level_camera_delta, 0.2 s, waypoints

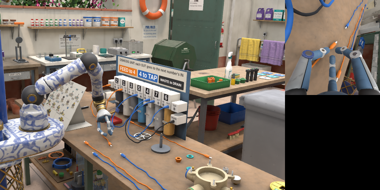R -173 686 1671, 33 64 -69, -64 -38 -67, 18, tips 0 -17 146, 14 9 147, -15 8 146. Base. Camera 741, 1 26 97, 100 -4 0

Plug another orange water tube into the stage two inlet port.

R500502499500500500499t500500500i500500500m500500500 B500500500
